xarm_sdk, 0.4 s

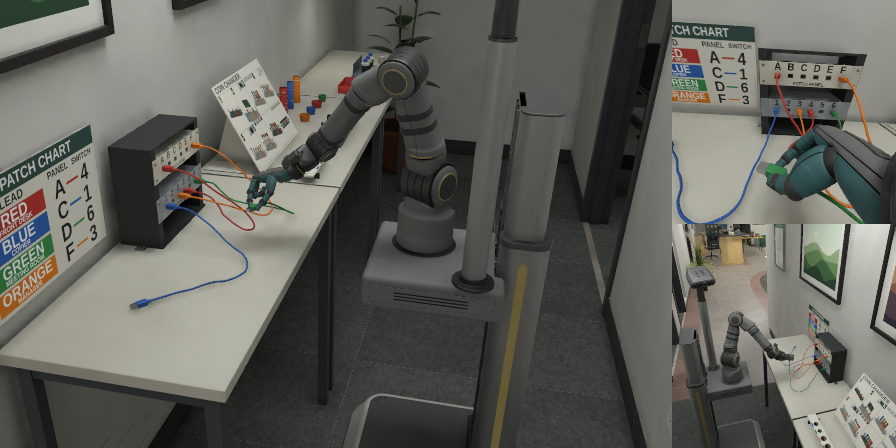R 469 22 115, 22 62 -75, 94 -34 0, 3, tips 14 28 104, 13 50 105, 6 38 52. Base. Camera -33 1437 797, 19 -88 -44, -98 -22 2
arm.set_servo_cartesian([469.4, 22.4, 115.5, -179.7, -41.1, 70.0])
arm.set_gripper_position(30)
arm.move_thumb(13.7, 28.3, 103.8)
arm.move_index(13.2, 49.7, 105.1)
arm.move_middle(5.8, 37.8, 52.4)
base.move(0.0, 0.0, 0.0)

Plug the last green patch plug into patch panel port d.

arm.set_servo_cartesian([522.3, -21.6, 174.6, -179.6, -41.0, 45.1])
arm.set_gripper_position(0)
arm.move_thumb(15.1, 45.2, 98.0)
arm.move_index(16.2, 32.6, 98.0)
arm.move_middle(5.8, 37.9, 52.3)
